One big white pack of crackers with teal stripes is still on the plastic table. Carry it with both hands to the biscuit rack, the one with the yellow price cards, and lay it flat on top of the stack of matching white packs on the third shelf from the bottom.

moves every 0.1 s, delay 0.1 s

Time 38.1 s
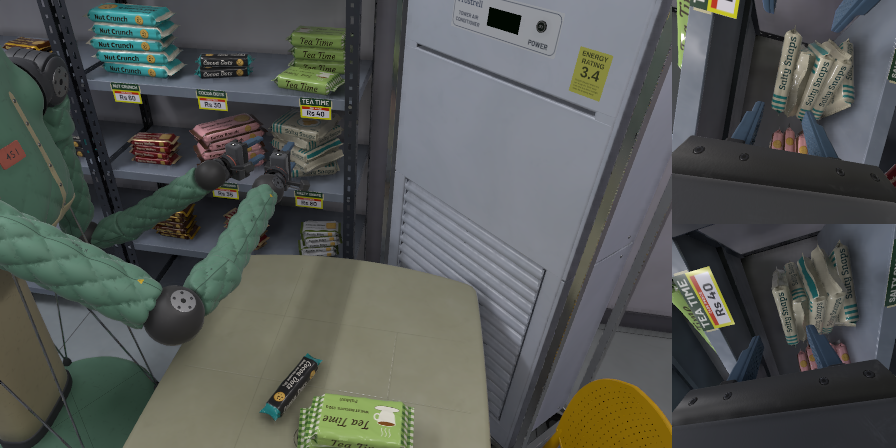C536 R464692605523501597500600499068e416688434 L440692618558500582500600500062e298753581

R491498473 L491498473e497500482
R495499487 L495499486e500500491
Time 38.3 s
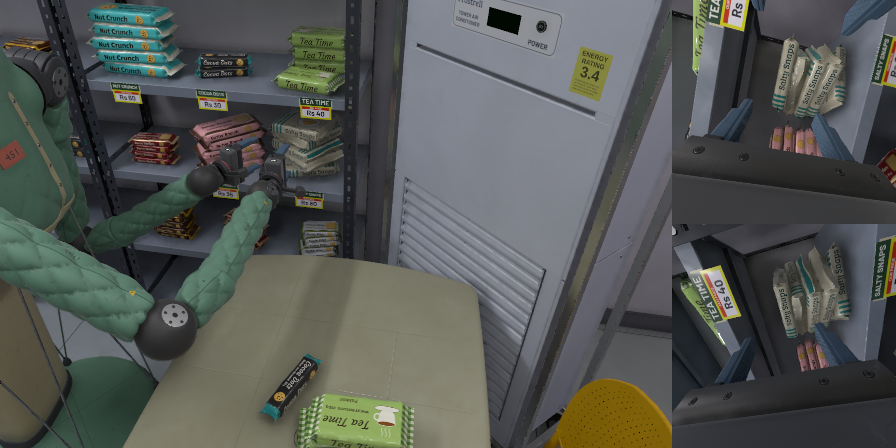C536 R462692598523501597500600499079e414688425 L437692610558501582499600500080e296753575

R497499496 Le503500497
L499499500
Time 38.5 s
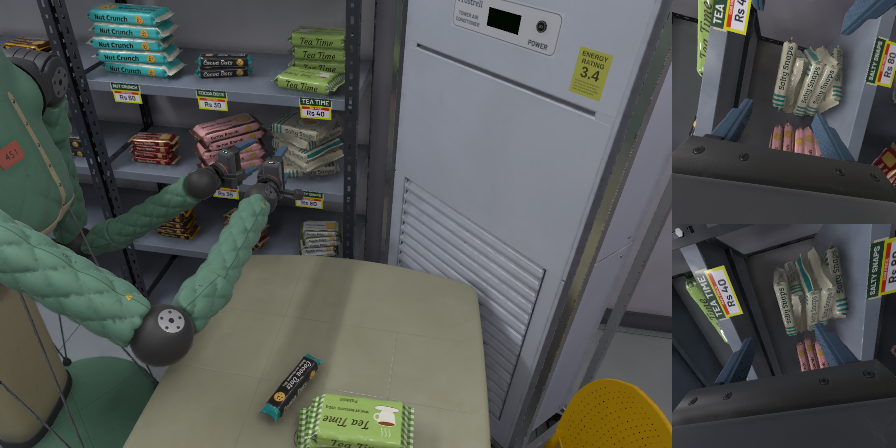C536 R461692596523501597500600499079e413688422 L437692608558501582499600500080e295753573

R499499500
hold
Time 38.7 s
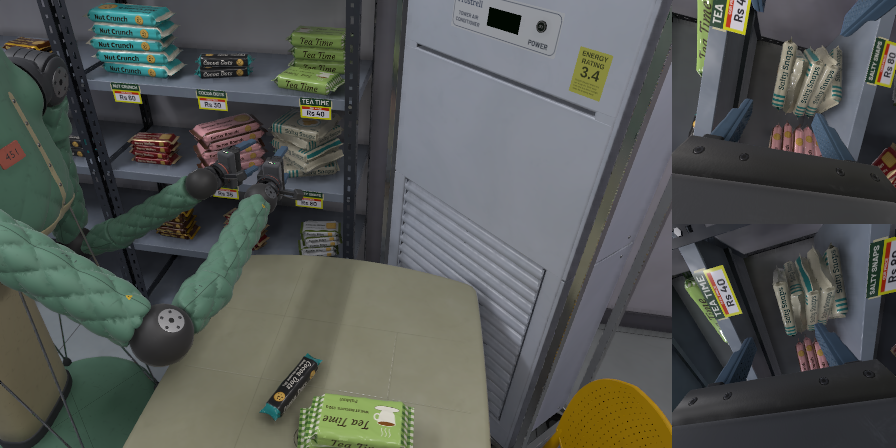C536 R461692596523501597499600499079e413689421 L437692608558501582499600500080e295753573

hold
R499498499
hold
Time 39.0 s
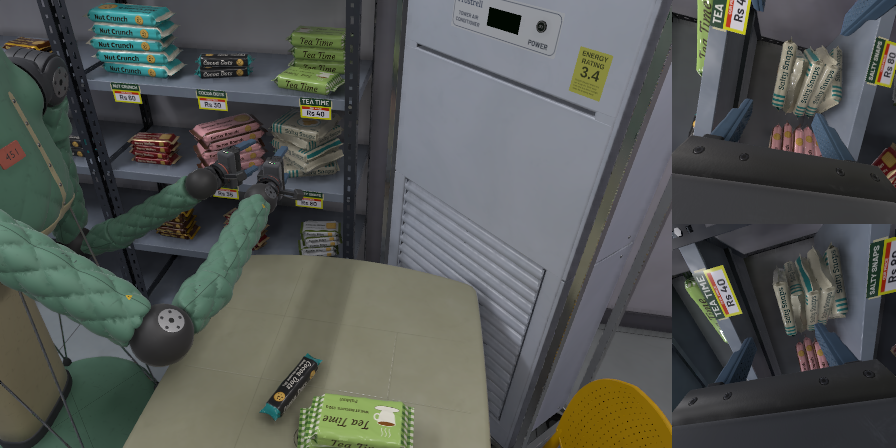C536 R461692596523501597499600499079e413688421 L437692608558501582499600500080e295753573

hold
hold
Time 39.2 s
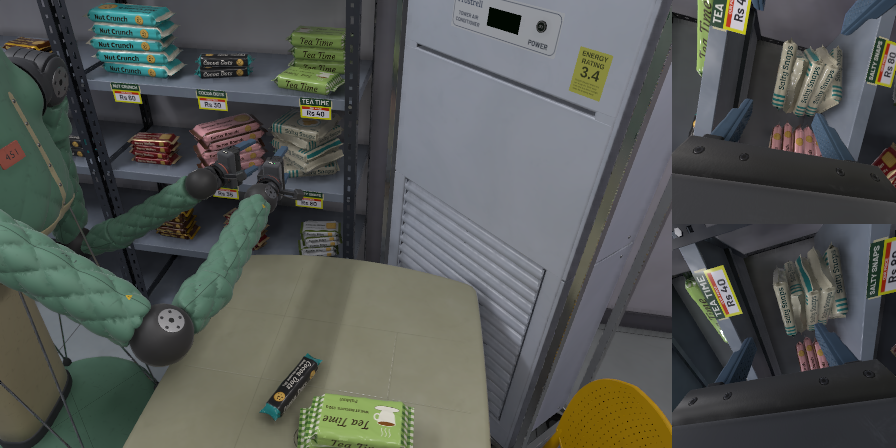C536 R461692596523501597499600499079e413688421 L437692608558501582499600500080e295753573

hold
hold
